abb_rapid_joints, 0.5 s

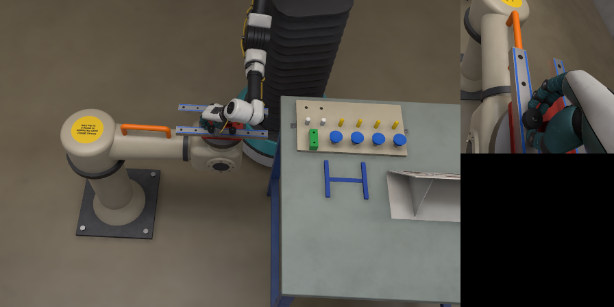R joints 43 13 43 -23 -106 118, 487 -450 909, 0 0 -100, -66 -75 0, 26, tips 10 27 124, 25 68 125, 6 68 125, -10 43 56, -22 42 51. Torso joints 441. Base. Camera 1456 -541 2524, -47 8 -88, 13 99 2
MoveAbsJ [43.4,12.6,43.0,-23.0,-106.1,118.5], vmax, fine, tool0;
g_MoveTo 25.5;
Set_thumb [9.7,27.2,123.8];
Set_index [24.8,67.7,125.0];
Set_middle [6.4,67.7,125.0];
Set_ring [-10.1,42.6,55.7];
Set_little [-21.9,41.9,50.8];
Set_torso [440.8];
Set_base [0.0,0.0,0.0];

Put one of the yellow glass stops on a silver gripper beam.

MoveAbsJ [37.3,11.0,58.8,-27.2,-108.5,104.9], vmax, fine, tool0;
g_MoveTo 36.5;
Set_thumb [14.2,21.0,123.8];
Set_index [23.7,73.3,125.0];
Set_middle [6.6,72.7,125.1];
Set_ring [-10.0,40.8,64.2];
Set_little [-21.0,39.8,58.0];
